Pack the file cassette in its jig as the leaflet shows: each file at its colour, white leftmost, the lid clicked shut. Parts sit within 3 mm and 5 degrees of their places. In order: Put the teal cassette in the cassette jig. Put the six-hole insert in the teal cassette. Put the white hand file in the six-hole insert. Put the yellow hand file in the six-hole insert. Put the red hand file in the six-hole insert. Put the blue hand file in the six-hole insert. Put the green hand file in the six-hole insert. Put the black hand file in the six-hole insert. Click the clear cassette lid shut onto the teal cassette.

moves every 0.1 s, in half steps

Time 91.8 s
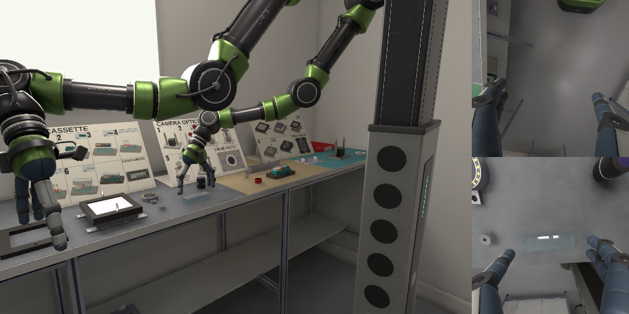C512 R468576496501600499574500567112t500435645i512564646m488564647e563495513 L425549362500600500576500435126t500575645i512426647m488426647e491491409

hold
hold
hold
hold
hold
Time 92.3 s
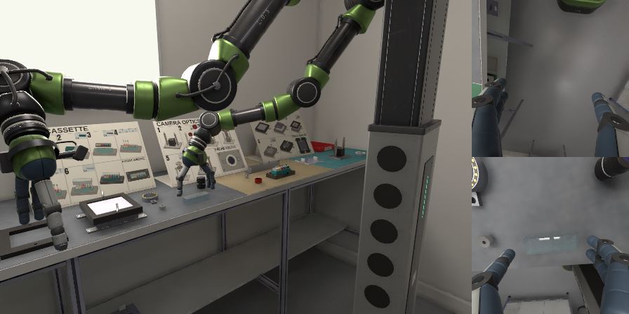C512 R467577496500600500576500565112t500435645i512564646m488564647e564495513 L425549362500600500576500435126t500575645i512426647m488426647e491491409

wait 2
R504504501
R504510501
R504520499502500500500
R502526500
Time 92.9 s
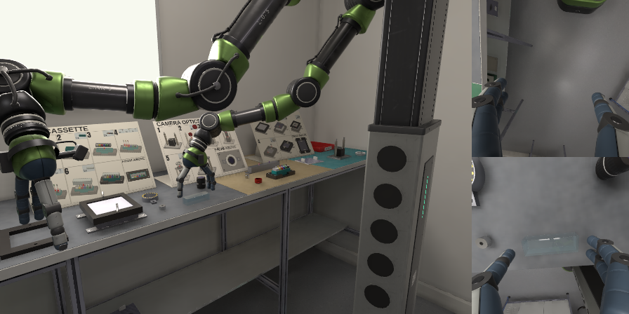C512 R468579496500600500576500565112t500435645i512564646m488564647e563495513 L425549362500600500576500435126t500575645i512426647m488426647e491491409

R504530499
R502528502
R504522501
R504516501
